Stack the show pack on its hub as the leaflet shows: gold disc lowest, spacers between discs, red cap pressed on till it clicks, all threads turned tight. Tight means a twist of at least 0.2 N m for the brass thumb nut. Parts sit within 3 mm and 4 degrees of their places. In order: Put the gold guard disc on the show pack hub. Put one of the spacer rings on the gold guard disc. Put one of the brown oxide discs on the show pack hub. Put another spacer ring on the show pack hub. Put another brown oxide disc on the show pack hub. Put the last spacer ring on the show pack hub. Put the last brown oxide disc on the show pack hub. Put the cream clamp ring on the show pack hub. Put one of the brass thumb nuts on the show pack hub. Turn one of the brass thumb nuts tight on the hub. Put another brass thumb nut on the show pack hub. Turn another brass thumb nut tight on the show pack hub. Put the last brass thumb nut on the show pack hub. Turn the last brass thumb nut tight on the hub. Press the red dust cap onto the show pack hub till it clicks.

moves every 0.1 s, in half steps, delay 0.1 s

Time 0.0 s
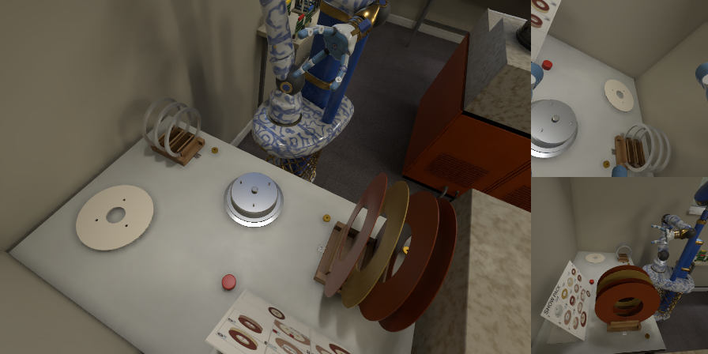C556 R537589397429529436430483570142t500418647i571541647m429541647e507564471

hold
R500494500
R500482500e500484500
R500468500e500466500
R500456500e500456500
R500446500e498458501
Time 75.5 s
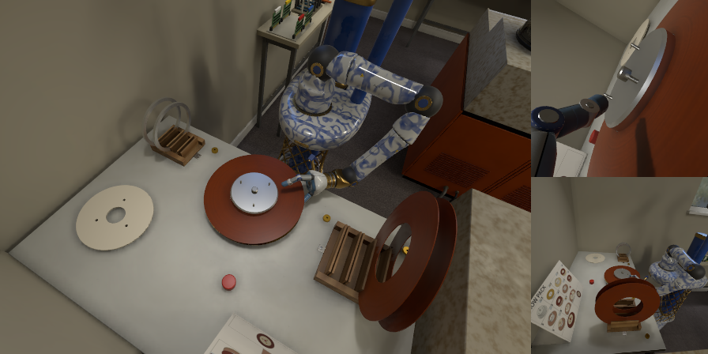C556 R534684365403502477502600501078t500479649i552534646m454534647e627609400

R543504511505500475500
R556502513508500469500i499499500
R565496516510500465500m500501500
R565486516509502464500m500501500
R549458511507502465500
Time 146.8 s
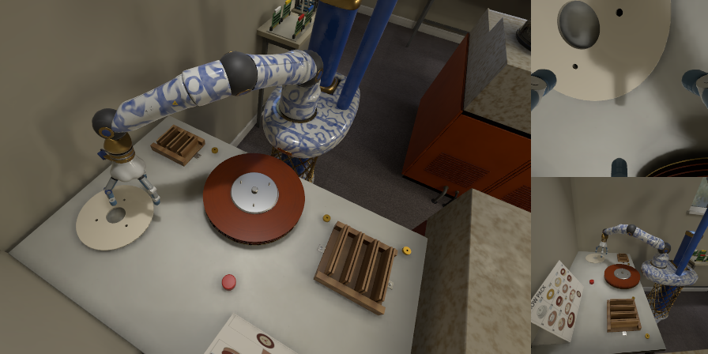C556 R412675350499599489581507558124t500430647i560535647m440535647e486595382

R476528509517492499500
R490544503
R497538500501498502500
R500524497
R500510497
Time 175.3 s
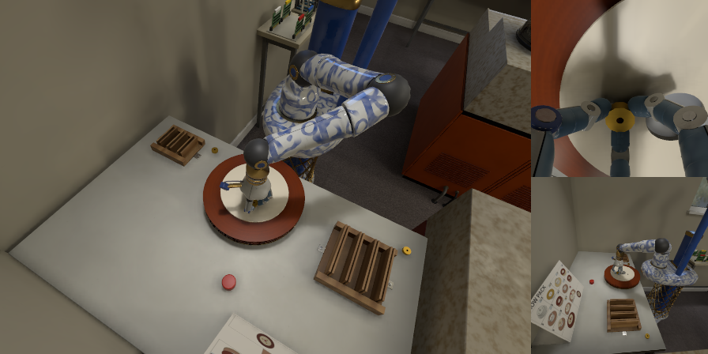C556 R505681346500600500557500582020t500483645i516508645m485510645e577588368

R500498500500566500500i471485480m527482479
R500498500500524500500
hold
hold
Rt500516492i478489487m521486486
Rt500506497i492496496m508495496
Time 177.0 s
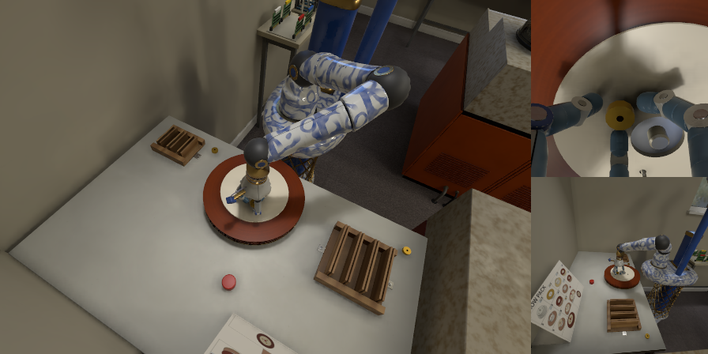C556 R506681347500600500463500593037t500474647i524513646m477513646e574581370

R498498501498392501500
R500498500500390500500e484474509
R500498500500392500500
R500500500500392500500e481474508
R500500500500392500500
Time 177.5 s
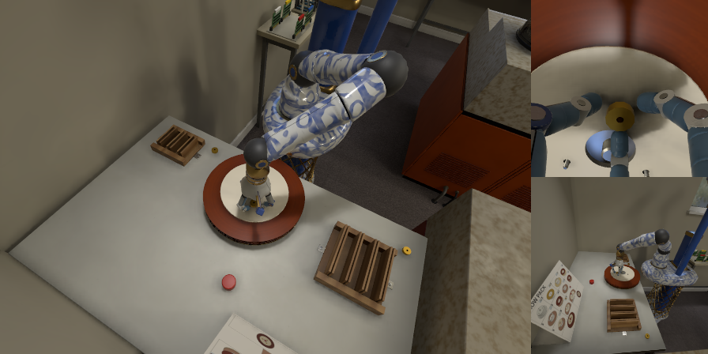C556 R506681347500600500402500518038t500473646i524513646m476514647e569574372

R500500500500390500500
R500498500500392500500e475472511
R498498501500392500500
R500498500498392501500e475476511
R500500500498392501500
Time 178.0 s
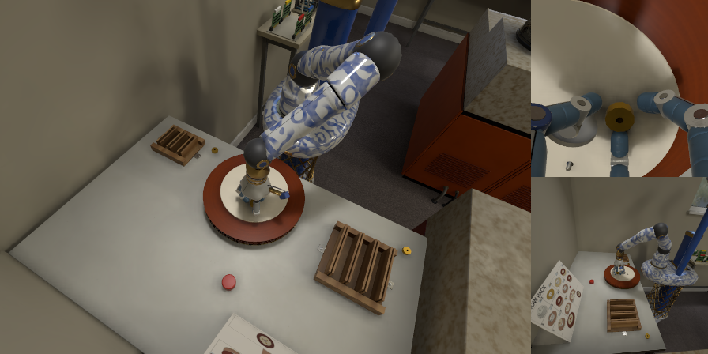C556 R505681347500600500433500426038t500473646i524513646m476514647e562566375

R500500500501392502500
R500498500501392502500
R500498500500392500500e469478513
R500498500500392500500
R500500500500392500500
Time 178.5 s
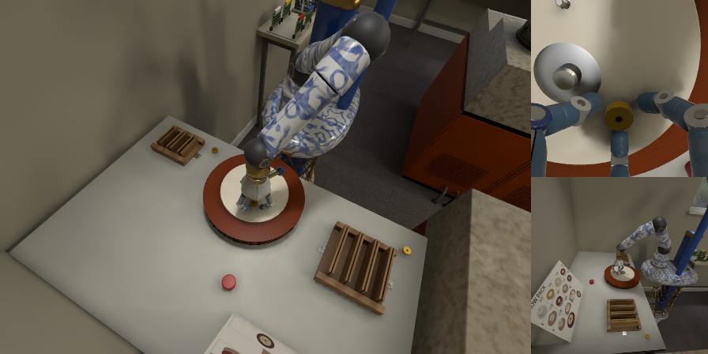C556 R506681347500600500527500404038t500473646i524513646m476514647e553560379

R500500500500392500500e468482514
R500500500500392500500
R502500499501392502500
R499498498500392500500
R500500500500392500500e469488513
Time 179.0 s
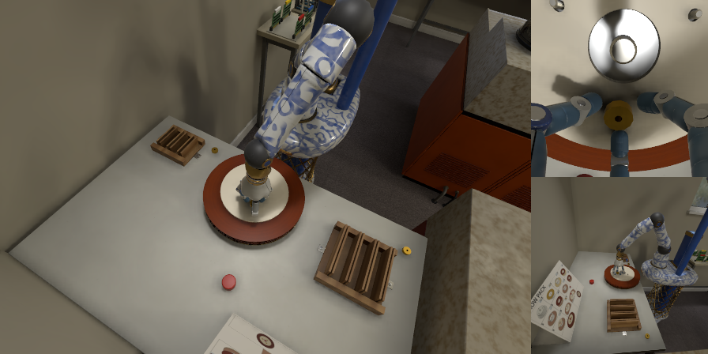C556 R506681346500600500596500472038t500473646i524513646m476514647e543555383

R500500500498400501500
R501500502500438500500
R498498501500478500500
hold
hold
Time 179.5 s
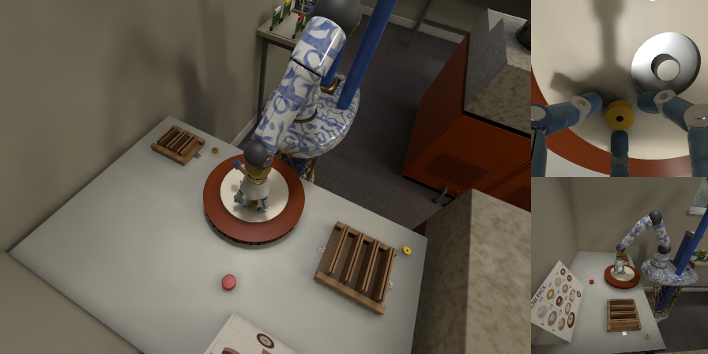C556 R505681346500600500598500520038t500473646i524513646m476514647e539554384

Rt500502500i498499500m502499500
Rt500508500i493496500m507496500
Rt500511500i490495500m510494500
Rt500505498i493496497m508495497
R500500500500502500500t500513493i483490490m518490490
R500500500500504500500t500520489i475485483m524486483
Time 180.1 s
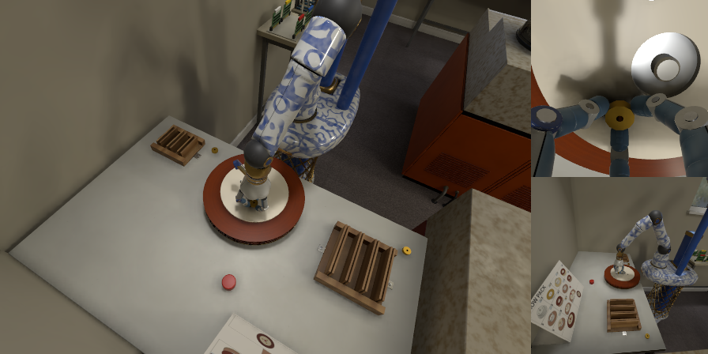C556 R505681347500600500598500519023t500480646i517510646m484509646e539554384

R500498500500512500500t500516492i480488488m519489488
R500498500500526500500m518490489
R500498500500560500500
R500498500500592500500e534510487
R501498502500608500500t500517492i479489487m519488488
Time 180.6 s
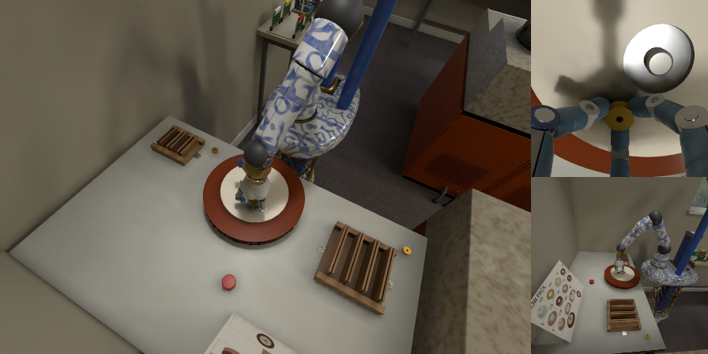C556 R505681346500600500599500486020t500482645i517509645m485509645e543555383

R501498502500610500500t500519490i476487485m521486485e540516485
R501500502499610498500t500521488i474486482m524485483
R501498502499610498500t500522487i473484481m526484481e537520485
R500498500502610499500
R500498500502612499500t500522488
